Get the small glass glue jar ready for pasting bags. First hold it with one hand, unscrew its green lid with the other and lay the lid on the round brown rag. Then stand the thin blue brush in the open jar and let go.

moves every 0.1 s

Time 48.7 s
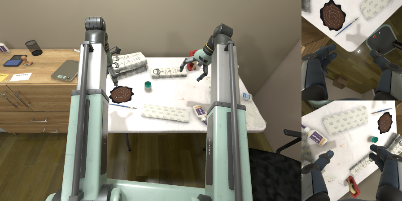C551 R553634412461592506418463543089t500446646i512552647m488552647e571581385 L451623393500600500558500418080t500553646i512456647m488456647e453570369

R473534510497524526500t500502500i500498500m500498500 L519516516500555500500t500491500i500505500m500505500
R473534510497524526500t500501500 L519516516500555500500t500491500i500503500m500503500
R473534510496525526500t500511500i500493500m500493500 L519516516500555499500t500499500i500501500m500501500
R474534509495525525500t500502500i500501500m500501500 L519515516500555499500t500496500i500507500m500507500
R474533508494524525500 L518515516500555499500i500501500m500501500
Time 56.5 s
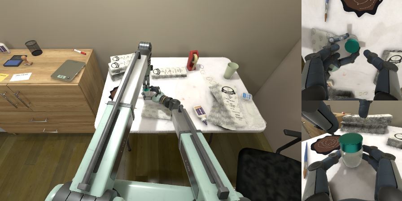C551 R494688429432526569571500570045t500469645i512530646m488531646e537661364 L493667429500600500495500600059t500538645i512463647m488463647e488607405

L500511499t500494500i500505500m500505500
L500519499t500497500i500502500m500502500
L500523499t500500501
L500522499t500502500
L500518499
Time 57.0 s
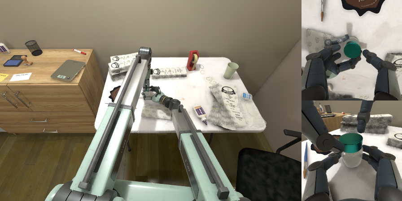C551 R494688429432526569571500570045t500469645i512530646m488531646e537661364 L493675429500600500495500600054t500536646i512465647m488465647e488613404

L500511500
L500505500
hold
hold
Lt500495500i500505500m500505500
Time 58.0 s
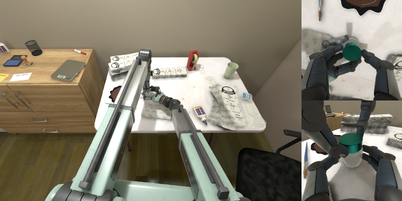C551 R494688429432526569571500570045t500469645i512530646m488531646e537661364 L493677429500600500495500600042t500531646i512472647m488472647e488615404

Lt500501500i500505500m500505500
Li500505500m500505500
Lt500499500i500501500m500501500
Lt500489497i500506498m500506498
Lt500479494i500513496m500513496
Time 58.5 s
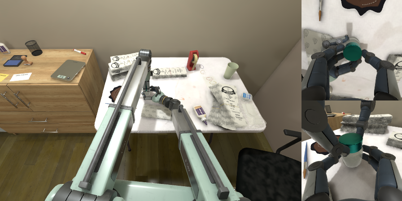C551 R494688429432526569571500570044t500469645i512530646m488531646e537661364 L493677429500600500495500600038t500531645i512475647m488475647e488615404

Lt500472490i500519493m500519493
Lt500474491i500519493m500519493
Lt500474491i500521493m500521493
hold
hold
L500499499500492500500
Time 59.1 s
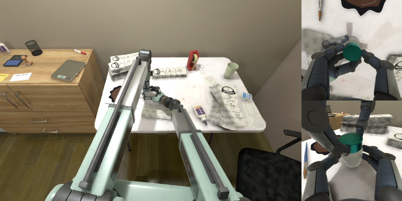C551 R494688429432526569571500570044t500469645i512530646m488531646e537661364 L493677429500600500495500600036t500529645i512476646m488476646e488615404

L500499499500483500500
L500499499500469500500
L500498500500457500500
L500498500500446500500
L500498500500438500500
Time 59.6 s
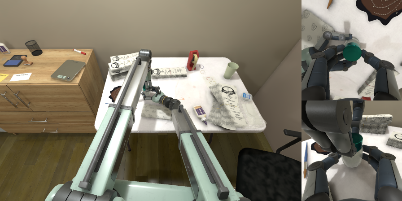C551 R494688429432526568571500571044t500469645i512530646m488531646e537661364 L493677429500600500453500588036t500529645i512476646m488476646e488615405

L500498499500434500500
L500498499500432500500
L500498499500431500500
L500498499500431500500
L500498499500431500500
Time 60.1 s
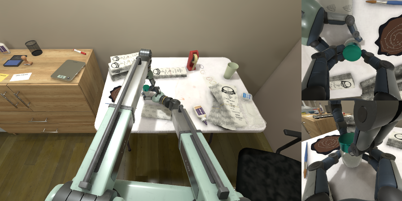C551 R494688429432526569571500570044t500469645i512530646m488531646e537661364 L493677429500600500401500514036t500529645i512476646m488476646e489615405

L500498499500431500500
L500498499500431500500
L500498499500431500500
L499498499500431500500
L499498499500431500500
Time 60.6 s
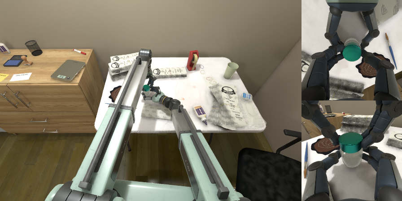C551 R494688429432526569571500570044t500469645i512530646m488530646e537661364 L493677429500600500433500426036t500529645i512476646m488476646e489615405

L500498499500431500500
L500498499500431500500
L500498499500431500500
L500498499500431500500
L500498499500431500500
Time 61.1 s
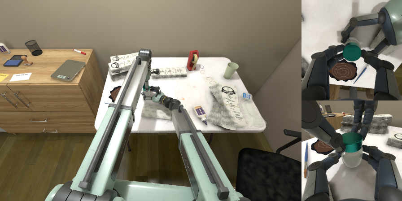C551 R494688429432526569571500570044t500469645i512530646m488530646e537661364 L493677429500600500513501401036t500529645i512476646m488476646e488615405

L500498499500431500500
L501498499500431499500
L501498499500431499500
L501498499500431499500
L501497499499431500500
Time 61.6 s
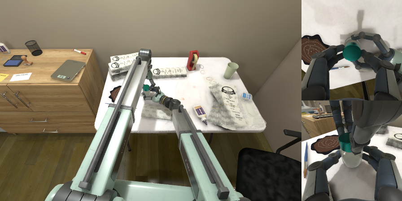C551 R494688429432526569571500570044t500469645i512530646m488530646e537661364 L493677429500600501589500455036t500529645i512476646m488476646e488615404

L501497499499431500500
L501496499500433500500
L500496499500439500500
L500497499500449500500
L500498500500466500500
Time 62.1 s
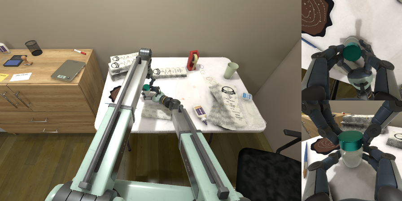C551 R494688429432526569571500570044t500469645i512530646m488530646e537661364 L493676429500600500586500550036t500529645i512476646m488476646e489614405

L500498500500482500500
hold
hold
hold
hold
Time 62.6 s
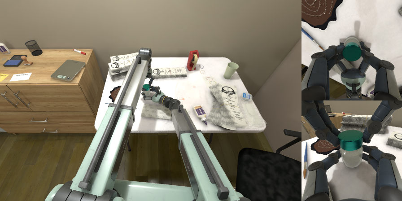C551 R494688429432526569571500570044t500469645i512530646m488530646e537661364 L493676429500600500577501563036t500529645i512476646m488476646e489614405

L500490499
L498481499500499500500
L490471500500497500500
R500499500 L479469502500494500500
R501499506 L460477503500489500500
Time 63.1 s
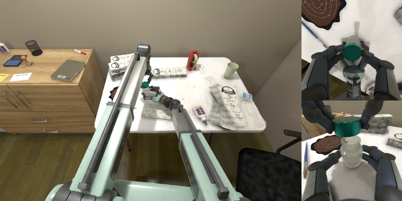C551 R494688429432526569571500570044t500469645i512530646m488530646e537661364 L490669429500600500576501565036t500529645i512476646m488476646e486608405

R503499514 L446489505500484500500
R505499527 L436505505500481500500
R507501535 L435517506500481500500
R507507534 L438529505500482500500
R506512527 L442537505500483500500
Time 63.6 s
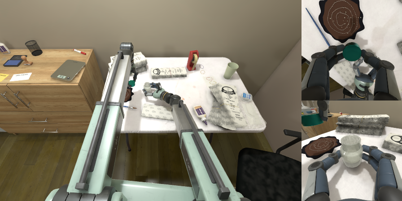C551 R495688438432526569571500570044t500469645i512530646m488530646e538663374 L469669431500600500560500580036t500529645i512476646m488476646e466610407

R504515517 L447542504500485500500
R502515509 L452545504501487500500
R501510503 L465542502501490501500
L478539501
R500501500 L491531500500497501500
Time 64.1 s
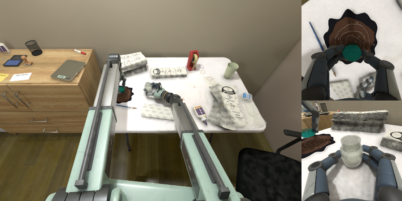C551 R497694443432526569571500570044t500469645i512530646m488530646e539667379 L449688433500600500543500590036t500529645i512476646m488476646e451625408

L497523500
R500499500 L500514500
hold
hold
hold
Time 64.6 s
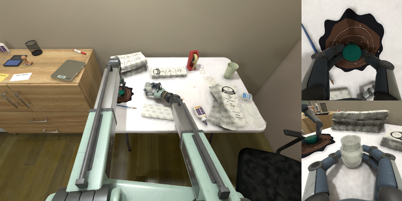C551 R496694444432526569571500570044t500469645i512530646m488530646e539668379 L448694433500600500542500591036t500529645i512476646m488476646e450630409

hold
hold
Rt500520494i500484496m500484496 Lt500481494i500516495m500515495
Rt500507499i500495499m500494499 Lt500493499i500506499m500505499
Rt500499500i500501500m500501500 Lt500501500i500499500m500499500
Rt500497500i500503500m500503500 Lt500503500i500497500m500497500
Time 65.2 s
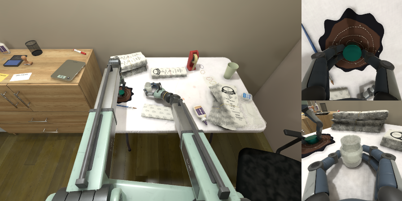C551 R496694444432526569571500570047t500467645i512531646m488531646e539668379 L448695433500600500542500591038t500530645i512475647m488475646e450630409

Rt500496500i500505500m500505500 Lt500504500i500495500m500495500
Rt500493500i500508500m500508500 Lt500506500i500491500m500491500
Ri500506500m500506500
Rt500496500 Lt500501500i500495500m500495500
R501499499t500495500i500505500m500505500 L500498499t500504500i500494500m500494500
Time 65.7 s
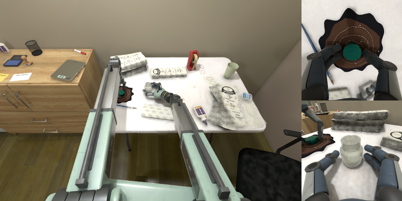C551 R496694444432526569571500570061t500460645i512538646m488539646e539668379 L448694433500600500542500591053t500536645i512466647m488466647e450630409

R505497494t500493500i500508500m500507500 L500490500t500505500i500494500m500494500
R512495488 L500481499
R521490479 L501468494500499500500
R528486471 L501460488
R533479465 L502461485500498500500
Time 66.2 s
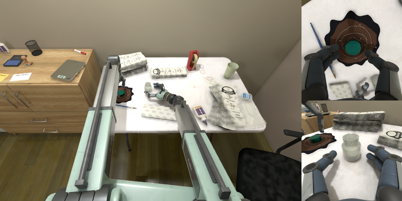C551 R502692438432526569571500570075t500453645i512546646m488545646e544665373 L448686432500600500541500591063t500541645i512461647m488461646e450623407

R536474463 L502469486
R536470464 L501481491
R534471466
R527476473 L500496498
R519482480
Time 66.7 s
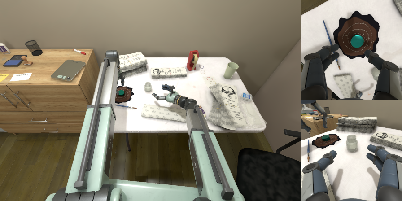C551 R516681424432526569571500570075t500453645i512546646m488545646e555655359 L449678428500600500540500592063t500541645i512461647m488460646e451616403

R511489489
hold
hold
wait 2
Lt500502501i500498501m500498501
Lt500510503i500489502m500490502
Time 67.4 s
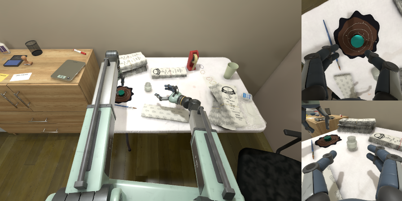C551 R519679421432526569571500570075t500453645i512546646m488545646e557653356 L449678428500600500540500592064t500541645i512460647m488460647e451616403

L500499500t500522503i500480502m500482502
R500499499 Lt500527500i500471499m500472500
Lt500522498i500479499m500478499
Li500484498m500484498
Lt500508498m500492498
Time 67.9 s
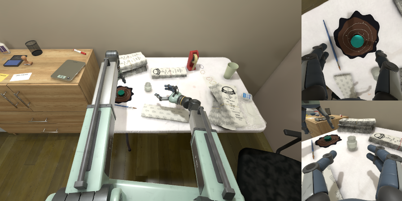C551 R519679421432526569571500570075t500453645i512546646m488545646e557653356 L449678428500600500540500592124t500571647i512430648m488431648e451616403

R500499500 Lt500505499i500496499m500495499
Lt500503499
L501500496500499500500t500489500i500512500m500511500
L501501489500497500500t500487500
L503504478500494500500i500511499m500511499
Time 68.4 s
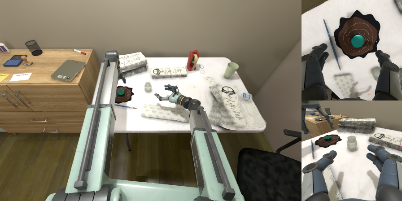C551 R519679421432526569571500570075t500453645i512546646m488545646e557653356 L449679428500600500540500592120t500570646i512433648m488432648e451617402

L504507466500491500500t500492499i500509499m500509499
L505512457500489500500t500494500i500510500m500511500
L505516454500488500500t500494500i500512500m500512500
L505517459500490500500t500494500i500512500m500512500
L504515468500492500500t500493500i500511497m500511496
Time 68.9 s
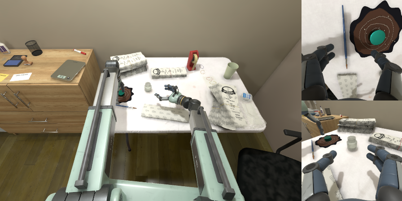C551 R519679421432526569571500570075t500453645i512546646m488545646e557653356 L450683413500600500527500596091t500557646i512449647m488449647e452621387

L502511480500495500500t500492499i500512491m500512491
Lt500492500i500513486m500513485
L500502496t500491498i500512487m500512488
Lt500491494i500510492m500511492
Lt500491490i500510496m500510497
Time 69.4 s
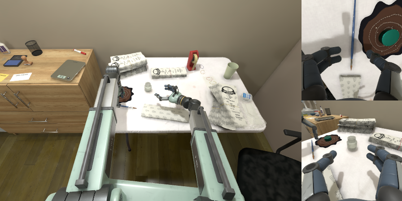C551 R519679421432526569571500570075t500453645i512546646m488545646e557653356 L451687407500600500521500598057t500544644i512470632m488470632e453623382

Lt500489487i500509499m500510499
Lt500489489i500506499m500505499
Lt500491493i500505500m500505500
Lt500493497i500504500m500504500
Lt500494499m500503500
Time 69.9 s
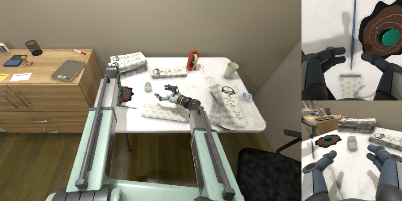C551 R519679421432526569571500570075t500453645i512546646m488545646e557653356 L451687407500600500522500598032t500529629i512479631m488480631e453623382

Lt500495500
L500503500
L501509500t500496499i500502499m500502499
L501517499t500499500i500501500m500501500
L502524499t500498499i500502499m500502499
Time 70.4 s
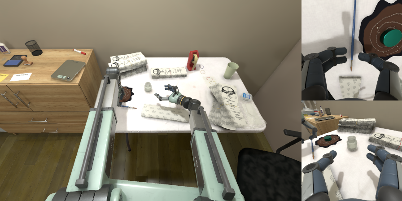C551 R519679421432526569571500570075t500453645i512546646m488545646e557653356 L451689407500600500522500598024t500523629i512482630m488482630e453625382

L502526499t500499500i500500501m500499500
L502525500t500498500i500501500m500501500
L501520500t500500501i500499501m500499501
L500516500t500498501i500499500
L500510500
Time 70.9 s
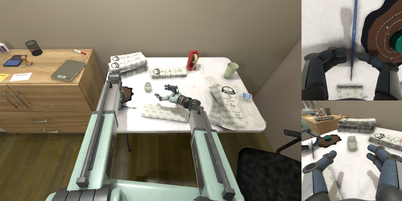C551 R519679421432526569571500570075t500453645i512546646m488545646e557653356 L452699407500600500522500598022t500521629i512482631m488482631e454633382

Li500501500m500501500
Lt500495500i500505500m500505500
L500500499t500495500
Lt500495500i500505500m500505500
Lt500496500i500505500m500505500
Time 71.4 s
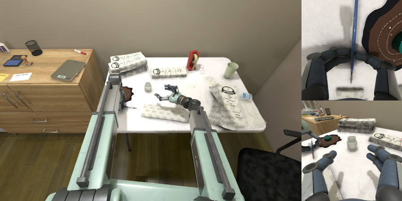C551 R519679421432526569571500570075t500453645i512546646m488545646e557653356 L452701406500600500522500598012t500516630i512486631m488486631e453635382

Lt500497500i500505500m500505500
Lt500497500i500505500m500505500
Lt500496500i500505500m500505500
Lt500501500i500505500m500502500
Lt500500499i500501499m500501499
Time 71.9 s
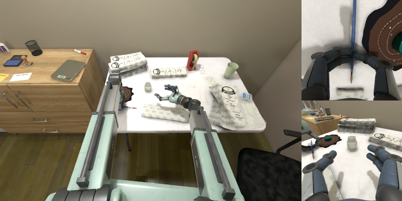C551 R519679421432526569571500570075t500453645i512546646m488545646e557653356 L452700406500600500522500598004t500513630i512492631m488491631e453635382

Lt500498498i500502498m500502498
Lt500494497i500502498m500503498
hold
Li500503498m500504498
Lt500495497i500504498
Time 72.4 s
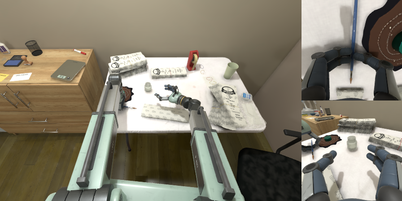C551 R519679421432526569571500570075t500453645i512546646m488545646e557653356 L452701406500600500522500598003t500512629i512492630m488492630e453635382

Lm500505498
hold
hold
L501491501t500496499i500503499m500503499
L502482502
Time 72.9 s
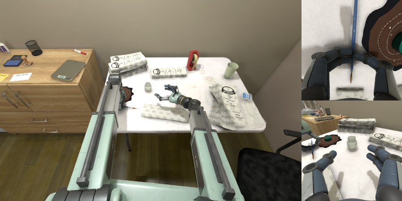C551 R519679421432526569571500570075t500453645i512546646m488545646e557653356 L452700406500600500522500598002t500512629i512493630m488492631e453634382

L504470504501501501500
L506461507502503502500t500495497i500504498m500505497
L512456513506506506500
L518454520510509510500
L526455528514513516500
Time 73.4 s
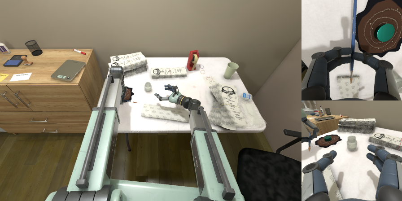C551 R519679421432526569571500570075t500453645i512546646m488545646e557653356 L455686410495600506527496596002t500511630i512492631m488492631e459622382

L531456534517516519500
L535458538520519522500
L536460540521521523500
L537463541522524523500
L538466542523526523500
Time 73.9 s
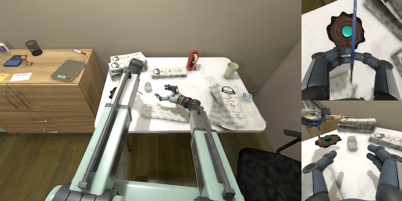C551 R518679421432526569571500570075t500453645i512546646m488545646e557653356 L466670424473591532550485585002t500511630i512492631m488492631e481614380

L538470542523528523500
L537474542523528523500
L536479541521528522500
L534483540520529522500
L532487538519528520500
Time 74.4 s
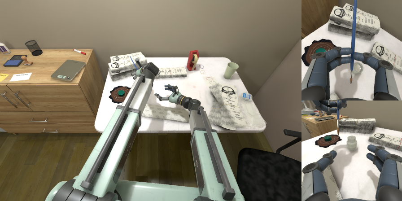C551 R519679421432526569571500570075t500453645i512546646m488545646e557653356 L483658445468563571586487550002t500511630i512492631m488492631e495618377

L529489535518527519500
L524493529514523515500
L519495522511517512500
L511497513506510507500
hold
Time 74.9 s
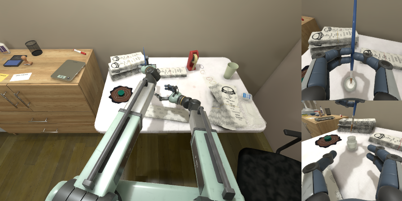C551 R519679421432526569571500570075t500453645i512546646m488545646e557653356 L492654457481542589598500521002t500511630i512492631m488492631e497626378

L501498501501502501500
hold
hold
hold
L499508499501500500500
